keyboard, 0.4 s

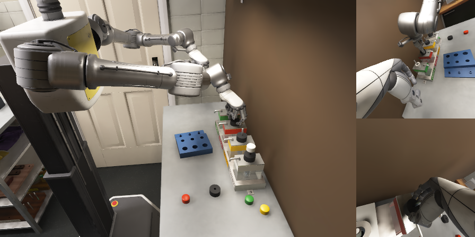R 224 612 851, -1 100 1, 66 1 -75, 33, tips 15 26 134, 26 77 135, 7 75 135, -12 47 60. L 81 516 1117, 1 100 0, -73 1 68, 6, tips 17 -34 123, 18 -67 124, 7 -46 80, -11 -43 71. Base. Camera 1615, -4 57 82, 100 7 0

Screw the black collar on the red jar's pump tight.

R> e6 x15 middle 0 1 0 L> x1
